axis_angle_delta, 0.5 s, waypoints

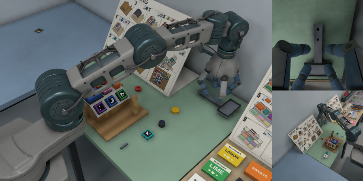R 730 -167 61, -1 0 -100, 70 -71 0, 50, tips 0 -35 157, 34 0 157, 0 34 157, -34 0 157. Base. Camera 16 -527 747, 49 55 -67, 74 -67 -1

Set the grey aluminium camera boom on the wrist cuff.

position: 0.0 0.0 -3.9; rotation: 0.63 -0.33 0.71 0.7; gripper: 5.0; thumb: 0.0 0.0 0.0; index: 0.1 0.0 0.0; middle: 0.0 0.1 0.0; ring: 0.0 0.0 0.1
base: 0.0 0.0 0.0
